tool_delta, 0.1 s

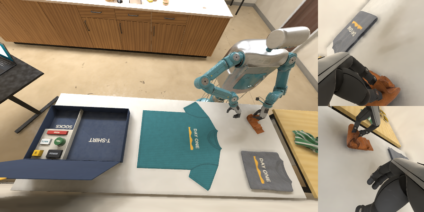R 716 952 483, 0 100 0, 80 0 -59, 49, tips 15 15 124, 21 79 125, 4 78 125. L 955 977 474, 1 99 11, 9 -11 99, 3, tips 15 -33 126, 22 -51 126, 2 -50 126. Base. Camera 1049, 5 87 49, 100 -6 0

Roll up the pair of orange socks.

Rt500500500i500501500m500500500 L499489493490500498497t503469487i497518491m503511494 B500500500
